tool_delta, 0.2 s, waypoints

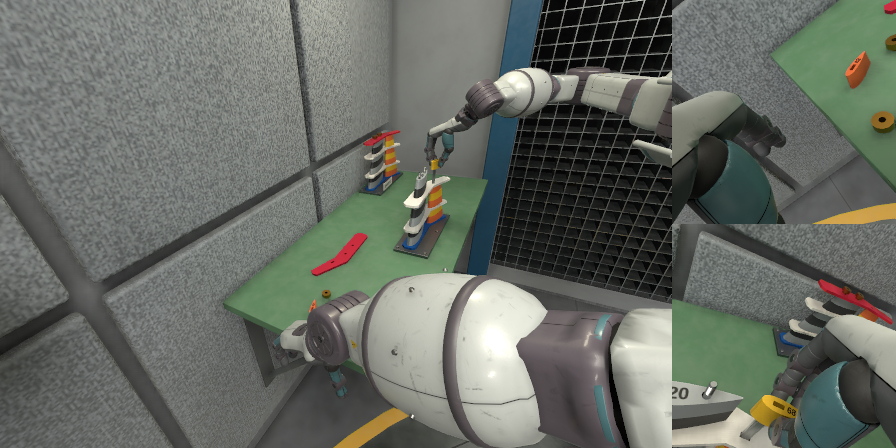R 338 361 1052, -5 100 4, -53 -6 84, 8, tips 22 45 152, 34 74 154, 9 73 153. L -94 559 389, 1 100 0, 80 -1 -60, 119, tips 21 14 152, 34 -128 154, 9 -130 155. Base. Camera 1422, -4 49 87, 100 8 0

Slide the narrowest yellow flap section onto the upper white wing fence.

R500500503500500500492t503530487i497481492m499487493 L500500500t501500501i500498500m500500500 B500500500
